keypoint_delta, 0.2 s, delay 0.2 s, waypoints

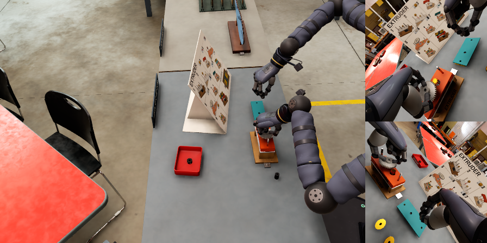R 279 962 1130, 0 100 0, -94 0 -33, 6, tips 15 35 124, 24 56 126, 6 56 125, -10 43 56, -22 42 51. L 255 986 917, 1 100 -1, 88 -1 -48, 8, tips 18 -30 107, 18 -61 108, 6 -45 62, -10 -43 56, -22 -42 51. Base. Camera 1923, -5 70 71, 100 7 0

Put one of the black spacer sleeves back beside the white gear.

R501501501494499497505499501t502516495i498491497m500493496r500500500l501499501 L500512500493500504507500496t501492496i502510495m500500500r500500500l501501501 B500500500
